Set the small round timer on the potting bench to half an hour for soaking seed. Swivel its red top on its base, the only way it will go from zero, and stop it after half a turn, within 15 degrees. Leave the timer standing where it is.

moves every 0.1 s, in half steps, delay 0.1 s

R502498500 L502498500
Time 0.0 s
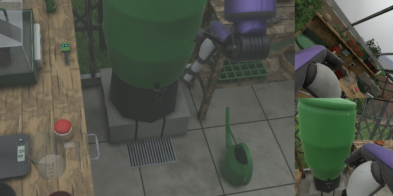C553 R563750484459590513531500595168t526482716i537682718m507683719r478684713l451681680e593602519 L544745313469506595595503531168t526518716i537318718m507317719r478316713l451319680e705756195

Ri499500500m500497500
Ri496500500m500466497r500482502l500496502 L504498502
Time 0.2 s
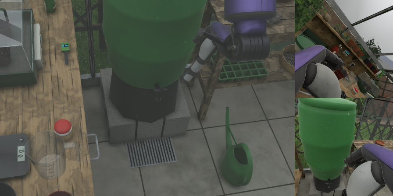C553 R563749484459590513531500595168t526482716i537682718m507683719r478684713l451681680e593602519 L544745313469506595595503530168t526518716i537318718m507317719r478316713l451319680e705755195

Ri493500499m501423474r501428488l503461511
Ri492500499m503407433r503398448l510407492
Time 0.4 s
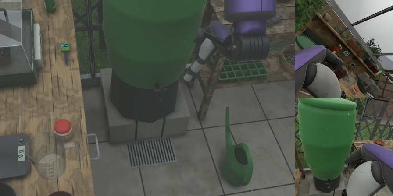C553 R563749484459590513531500595154t526482716i533682718m507641713r478653714l452668686e593602519 L544745313469506595595503530168t526518716i537318718m507317719r478316713l451319680e705755195

Ri494501499m503435426r504416408l513396443
Rm503474449r503463422l509436421
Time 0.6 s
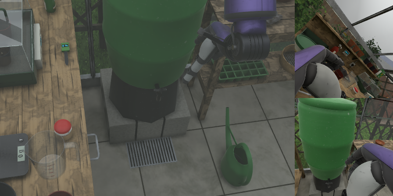C553 R563749484459590513531501595128t526481716i529682717m509588670r479588678l457605683e593602520 L544745313469506595595503530168t526518716i537318718m507317719r478316713l451319680e705755195

Ri499500500r501494460l502484440
Rm501499490l500501478
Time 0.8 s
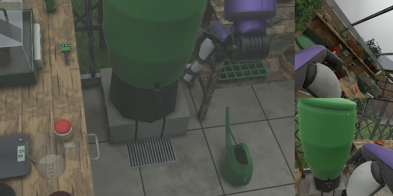C553 R563749484459590513531500595122t526481716i527683717m511576638r482570619l463566614e593602519 L544745313469506595595503530168t526518716i537318718m507317719r478316713l451319680e705755195

Rm500500492r501500497l500503492
Rl501502495
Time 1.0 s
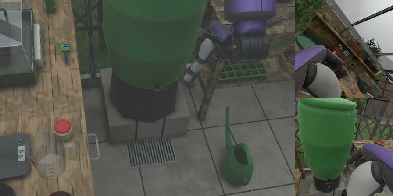C553 R563749484459590513531500595122t526481716i527683717m511576634r482570617l462567609e593602519 L544745313469506595595503530168t526518716i537318718m507317719r478316713l451319680e705755195

Rl501500497
R504498502498504502500t500505501i500487502l501500498
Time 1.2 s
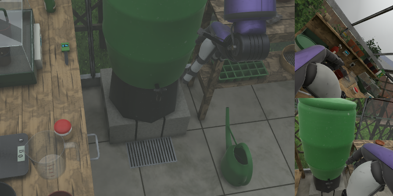C553 R563749484459590513531500595122t526481716i527683717m511576630r483570616l463569605e593602519 L544745313469506595595503530168t526518716i537318718m507317719r478316713l451319680e705755195

R504500502492518504500t500512501i500481502
R504500502484534506500t500513501i500484501
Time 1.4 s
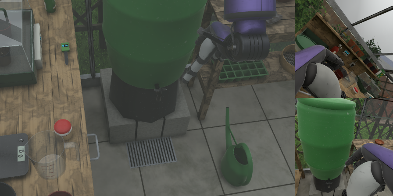C553 R564749484458590513534502594114t526485717i527674719m511576630r483570616l463568605e593602520 L544745313469506595595503530168t526518716i537318718m507317719r478316713l451319680e705755195

R502498500476552508500t500513500i500488500
R500498500468566510500t500513500i500487500e542534564
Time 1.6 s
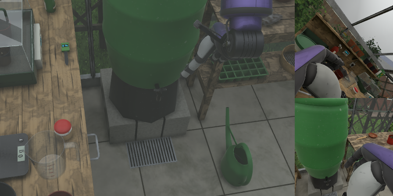C553 R564749485458590514548509588099t527494718i527663719m511576630r483570616l463569604e595603523 L544745313469506595595503530168t526518716i537318718m507317719r478316713l451319680e705755195

R500500502464574510500t500513500i500487500
R502500502462576512500t500513500i500488500
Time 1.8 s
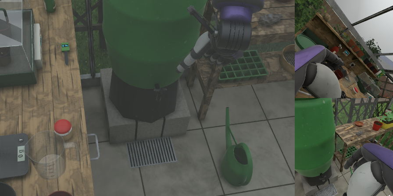C553 R564749484459590515569520570086t527503717i527654719m511576630r483570616l463569604e601606530 L544745313469506595595503530168t526518716i537318718m507317719r478316713l451319680e705755195

R502500502462576514500t500512500i500487500
R502500502462574514500t500512500i500488500e573574581
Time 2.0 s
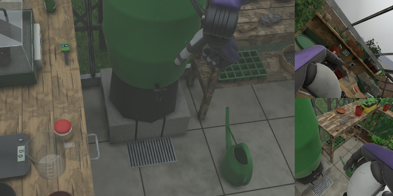C553 R564749484459590515584531543074t527511718i527647719m511576630r483570616l463569604e609611540 L544745313469506595595503530168t526518716i537318718m507317719r478316713l451319680e705755195

R502498502466568512500t500511500i500489500
R502500504470562510500t499511500i499495500
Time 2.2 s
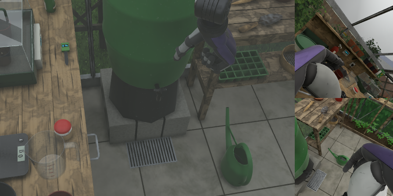C553 R564749484459590514591540507060t527520718i527636719m511576630r483570616l463569604e624624555 L544745313470506595595503530168t526518716i537318718m507317719r478316713l451319680e705755195

R502500504474554510500t499510500i499496500
R504498504478548510500t500502500i500495500m500500499r500501499
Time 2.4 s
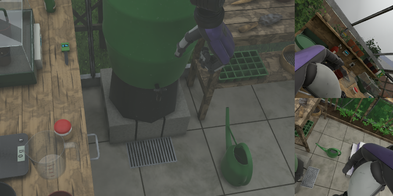C553 R563750484460591513590542489054t526525718i526634719m511576630r483570616l463569604e629629558 L544745313470506595595503530168t526518716i537318718m507317719r478316713l451319680e705755195

R508496504480544508500t501511499i501484498m500500495r500501496l500500496
R508498506482542508500t500501500i500498500m500500501r499500500l500499500
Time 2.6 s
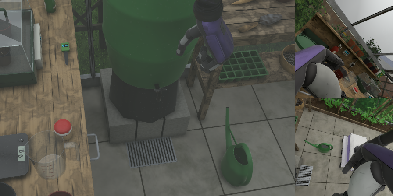C553 R563749484459590513585543470050t526528718i526631719m511576629r483570616l463569604e638641564 L544745313470505595595503530168t526518716i537318718m507317719r478316713l451319680e705755195

R506500506482540508500t500502500i500505500l500500501
R506500504484540508500r500500502e530562506
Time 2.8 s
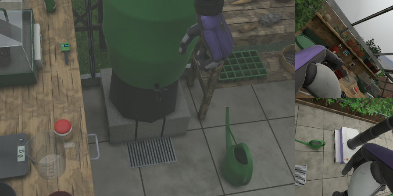C553 R563749484459590512576541450045t526531717i527629719m511576629r482570615l462568604e650666569 L544745313470506595595503530168t526518716i537318718m507317719r478316713l451319680e705755195

R506500504486540506500
R506498500486538506500
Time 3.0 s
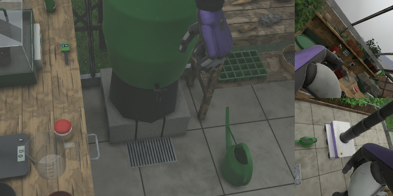C553 R563750484459590512569540439047t526531717i527632719m511576630r483570616l462569604e654673569 L544745313470506595595503530168t526518716i537318718m507317719r478316713l451319680e705755195

R504498500484540508500
R504498500482544508500
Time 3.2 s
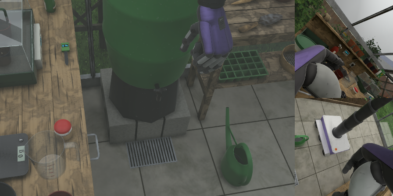C553 R563749484459590513555536425047t526531717i527633719m511576630r483570616l462569604e664688568 L544745313470506595595502530168t526518716i537318718m507317719r478316713l451319680e705755195

R504500500480546508500
R504500498478548508500
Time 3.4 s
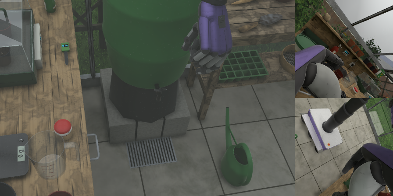C553 R563749485459590513544532416047t526531717i527633719m511576630r483570616l462569604e668694567 L544745313470506595595503530168t526518716i537318718m507317719r478316713l451319680e705755195

R502498498478550510500
R504498498476552510500
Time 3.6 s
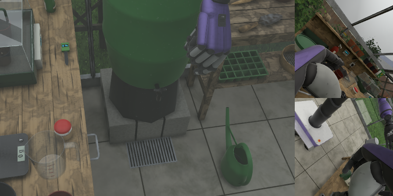C553 R563749485459590513521523405047t526531717i527633719m511576630r483570616l462569604e680709561 L544745313470505595595503530168t526518716i537318718m507317719r478316713l451319680e705755195

R504498498476552510500e552562466
R502500498476550510500
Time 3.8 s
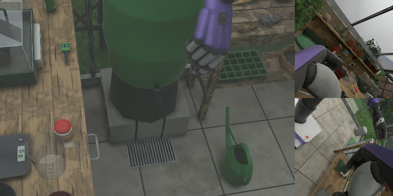C553 R564750485459590513506517402047t526531717i527633719m511576630r483570616l462569604e685714559 L544745313470506595595503530168t526518716i537318718m507317719r478316713l451319680e705755195

R492502496476538514500
R480510492476520520500
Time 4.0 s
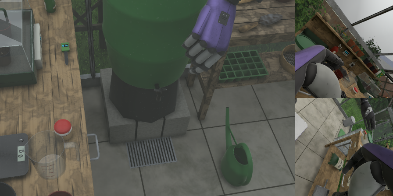C553 R563750484458590511484505401047t526531717i527633719m511576630r483570616l462569604e697726551 L544745313470506595595503530168t526518716i537318718m507317719r478316713l451319680e705755195

R460510490474510520500
R440508484470510516500
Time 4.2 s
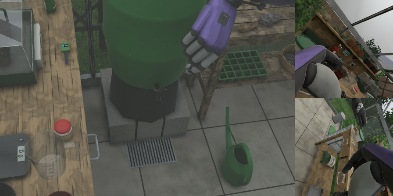C553 R558751483452587505480494402047t526531717i527633719m511576630r483570616l462569604e702733545 L544745313470506595595503530168t526518716i537318718m507317719r478316713l451319680e705755195

R422506477470514508500
R410504473470516500500
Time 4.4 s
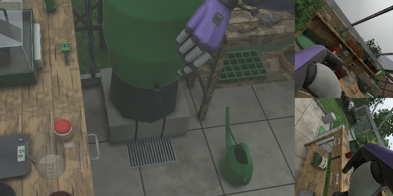C553 R550752480450587498475483405047t526531717i527633719m511576630r483570616l462569604e698737542 L544745313469506595595503531168t526518716i537318718m507317719r478316713l451319680e706755195

R404498469472518494500
R402496469474518490500
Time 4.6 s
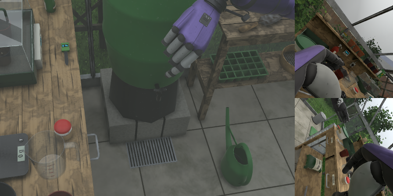C553 R542752477453588493469476408047t526531717i527633719m511576630r483570616l462569604e694738542 L544745313469506595595503531168t526518716i537318718m507317719r478316713l451319680e706756195

R402496469476518488500
R400496469476518488500 L504498500
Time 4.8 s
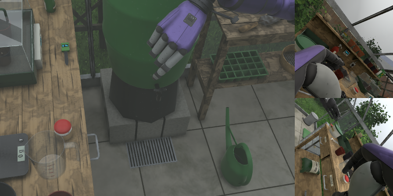C553 R531753473459590488461471413047t526531717i527633719m511576630r483570616l462569604e683738543 L544745313469506595595503531168t526518716i537318718m507317719r478316713l451319680e706756196

R404496469476518488500
R408498471476518490500
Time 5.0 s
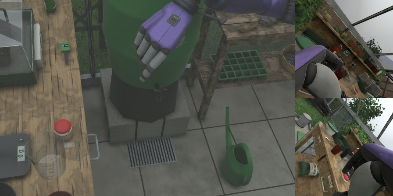C553 R521753470465592483453468418047t526531717i527633719m511576630r483570616l462569604e670736544 L544745312469506595595502531168t526518716i537318718m507317719r478316713l451319680e706756196

R410500471478516490500e396520461
R412502473480516490500e396522453
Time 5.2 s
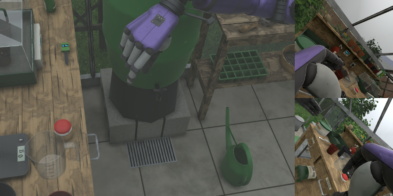C553 R509754465473593477445465424047t526531717i527633719m511576630r483570616l462569604e654735542 L544745312469506595595503531168t526518716i537318718m507317719r478316713l451319680e706756195

R412504473482518488500
R412508471482520486500
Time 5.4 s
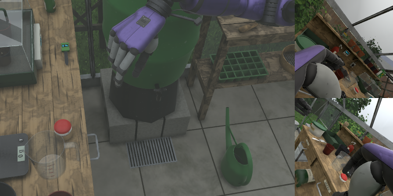C553 R501754463478594473440465428047t526531717i527633719m511576630r483570616l462569604e649736540 L544745312469506595595502531168t526518716i537318718m507317719r478316713l451319680e706756196

R412510471482520486500
R408512473484520486500
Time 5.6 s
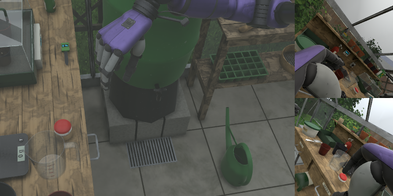C553 R492756460485594468432467434047t526531717i527633719m511576630r483570616l462569604e638736536 L544745312469506595595503531168t526518716i537318718m507317719r478316713l451319680e706756195

R406516471486520484500
R404522471488522482500
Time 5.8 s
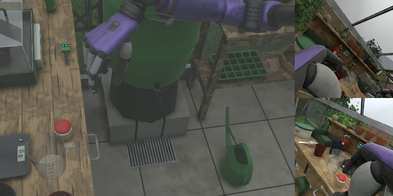C553 R480758456493592462424471442047t526531717i527633719m511576630r483570616l462569604e623735528 L544745312469506595595503531168t526518716i537318718m507317719r478316713l451319680e706756195

R404528471488522482500
R404532471490522482500
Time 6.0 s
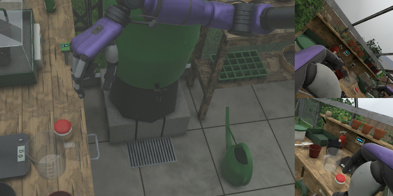C553 R472761453499591459419475447047t526531717i527633719m511576630r483570616l462569604e617735524 L544745312469506595595503531168t526518716i537318718m507317719r478316713l451319680e706756196

R406536471494522480500
R408538473498522478500e393472397
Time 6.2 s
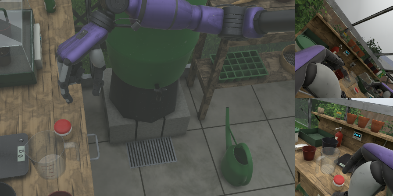C553 R462765450506589455414481452047t526531717i527633719m511576630r483570616l462569604e606733516 L544745312469506595595503531168t526518716i537318718m507317719r478316713l451319680e706756195

R414540477502522480500e393472379
R432538479504518484500e409466389
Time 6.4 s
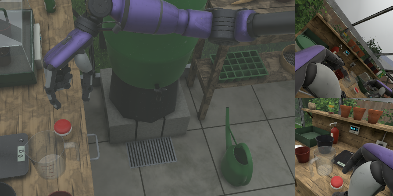C553 R453769447513587452410490458047t526531717i527633719m511576630r483570616l462569604e595729507 L544745312469506595595503531168t526518716i537318718m507317719r478316713l451319680e706756196

R452532482506514488500e427456417
R474518492510510496500
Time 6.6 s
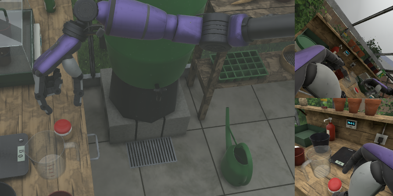C553 R446774444519585450408498461047t526531717i527633719m511576630r483570616l462569604e585726496 L544745312469506595595502531168t526518716i537318718m507317719r478316713l451319680e706756196

R492504498
hold
